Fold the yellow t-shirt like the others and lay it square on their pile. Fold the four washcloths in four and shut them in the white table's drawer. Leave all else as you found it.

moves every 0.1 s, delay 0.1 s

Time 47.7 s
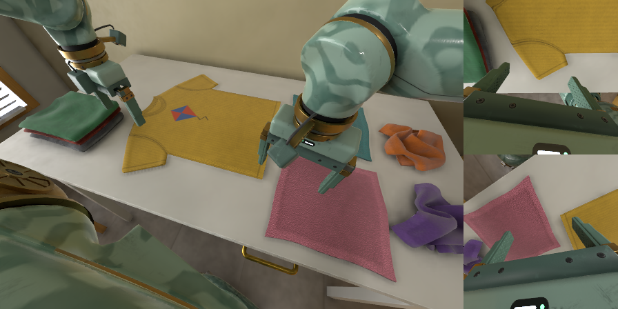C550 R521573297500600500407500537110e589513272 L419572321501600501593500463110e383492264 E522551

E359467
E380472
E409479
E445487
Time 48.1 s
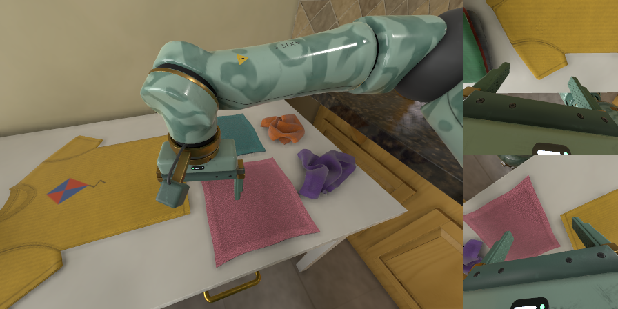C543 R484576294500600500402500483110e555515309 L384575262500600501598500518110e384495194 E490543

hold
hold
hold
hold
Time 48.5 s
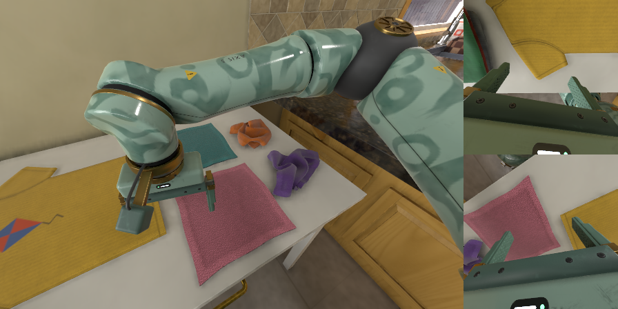C542 R478576292500600500404500473110e547516313 L382575250500600501596500527110e388495183 E485542

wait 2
E500501
E509516
E525545
E542575
E552592
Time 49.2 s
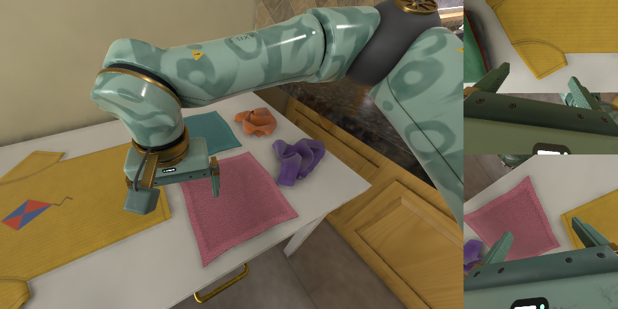C550 R483573296500600500402500482110e554513311 L384572262500600501598500519110e384493195 E490550

E549588
E535562
hold
hold
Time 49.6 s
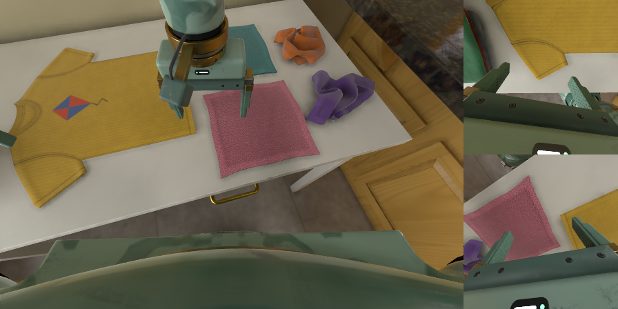C568 R495568303500600500400500500110e567508305 L391567288500600501600500501110e380487221 E500568

hold
hold
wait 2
R500499499 L500499499
R500496499e500494498 L500496499e502494500
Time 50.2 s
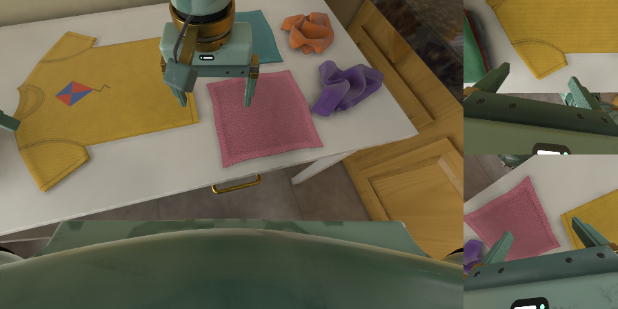C568 R495568303500600500400500501110e568508305 L392567289500600501600500500110e379487223 E500569

R500488499e500483493 L500489499e504484500
R500480498501500500500e500474490 L501480498501500500500e504476499
R500474498e500469488 L501474498e504472498
R501474499e500471488 L500474498e503474499
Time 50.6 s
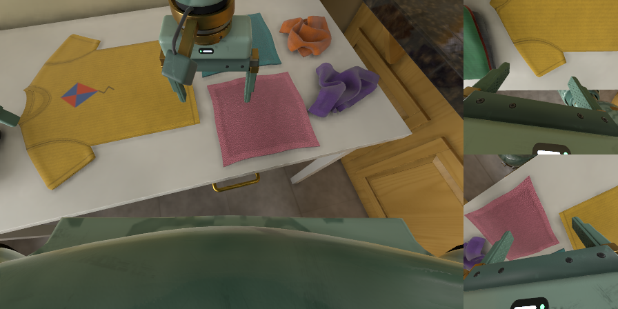C568 R495567306500600501400500501110e568504304 L392566292500600502600500500110e381484226 E500569

R500478500e500475490 L500478500e501478500
R500480500e499477491 L500480500e499480500
R500480499e499477491 L500480499e499480500
R500479499e499477491 L500479500e499479500
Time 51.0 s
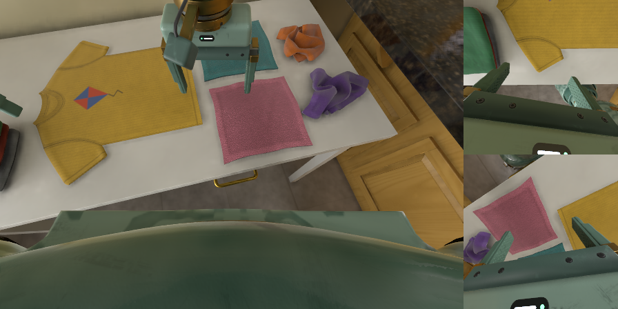C568 R496566311500600501400500501110e567502305 L392565297500600502600500500110e382484230 E500569

R500480500e499478492 L500480500e499479501
R500481501e499478492 L500481501e499479502
R501486501e498480493 L500485500e497482504
R501494500499500500500e499489496 L501493500499500500500e497490504
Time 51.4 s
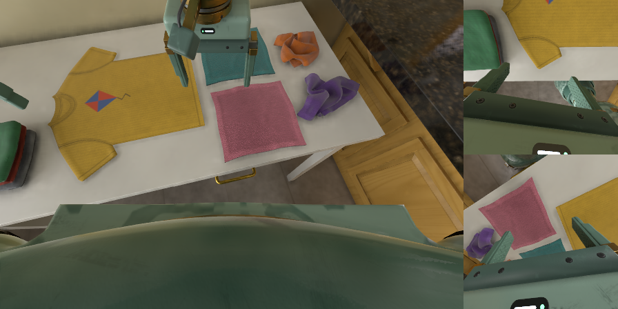C568 R496568316500600501400500501110e567503306 L392567302500600501600500500110e381485235 E500569

R500499500 Le499497503
hold
hold
L500498499
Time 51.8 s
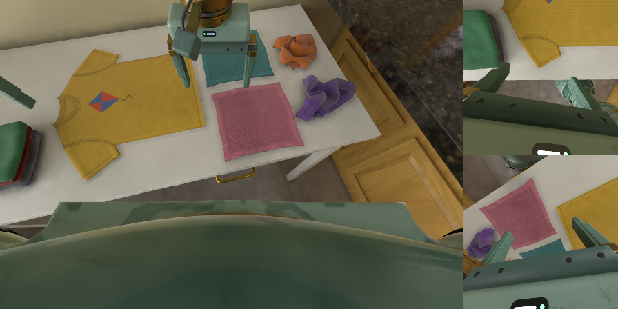C568 R496569316500600500400500501110e566503306 L392568302500600500600500500110e381485237 E500569

hold
B500504503
B500512510
B500523518
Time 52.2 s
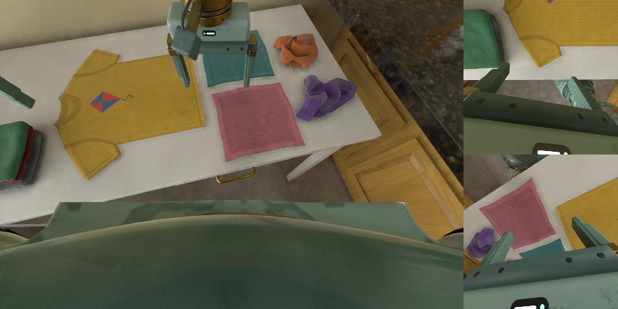C568 R495569316499600500400499501110e565503306 L392568302500600500600500500110e380485237 E500569

B500533526
B499540532
B499545536
B499547538
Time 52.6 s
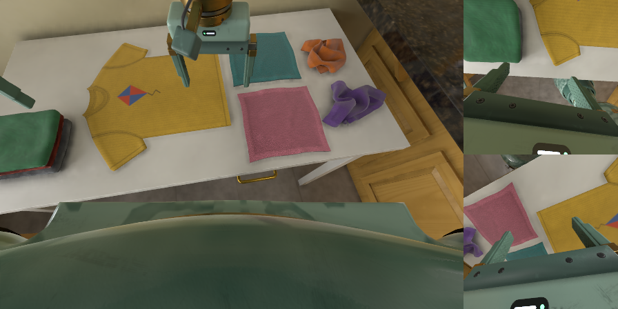C568 R496569316500600500400500501110e566503306 L392568302500600500600500500110e381485237 E500569

B499548538
B499546536
B499542533
B499534527
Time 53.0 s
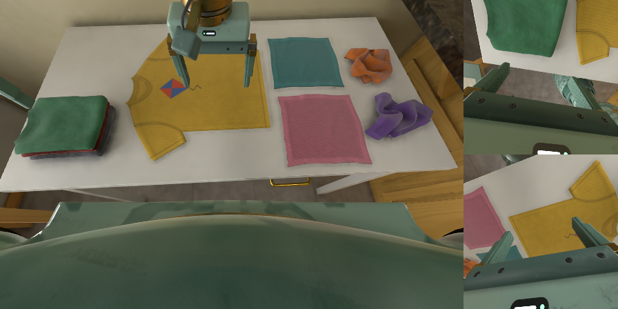C568 R496569316500600500400500501110e567503306 L392568302500600501600500500110e381485237 E500569

B499525520
B500515512
hold
hold
